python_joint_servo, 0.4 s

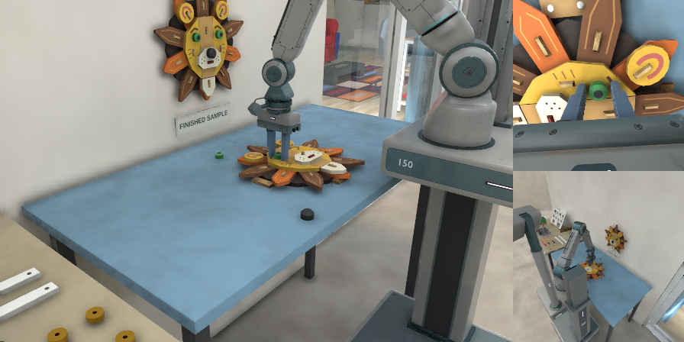R joints 70 38 -1 120 1 22 -71, 196 -408 865, -1 0 -100, -2 -100 0, 34. Torso joints 570. Base. Camera 1110 276 1302, -71 -59 -39, -64 77 -1
arm.servo_j([1.226, 0.659, -0.022, 2.094, 0.017, 0.390, -1.240])
arm.gripper.move(0.034)
torso.move(0.570)
base.move(0.000, 0.000, 0.000)

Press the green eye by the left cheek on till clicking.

arm.servo_j([1.222, 0.632, -0.023, 2.097, 0.017, 0.413, -1.236])
